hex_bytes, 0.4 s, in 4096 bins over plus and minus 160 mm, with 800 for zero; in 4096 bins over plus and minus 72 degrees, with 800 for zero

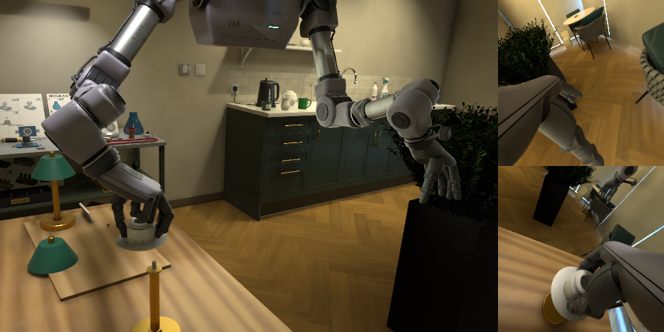R -186 323 663, 2 100 -1, 98 -2 22, 43, tips 15 17 124, 23 75 125, 5 76 125, -12 43 56, -28 40 50. L 463 287 843, 5 98 -18, -86 -5 -51, 96, tips 15 12 123, 26 -105 124, 5 -106 125, -16 -106 122, -40 -102 103. Base. Camera 1303, 1 27 96, 100 -5 0

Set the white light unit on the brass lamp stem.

6638D08927FC8065ACB30800800800800800800800800800800800800800800800800800800800800800000800800800800800800800800800800800800800800800800800800
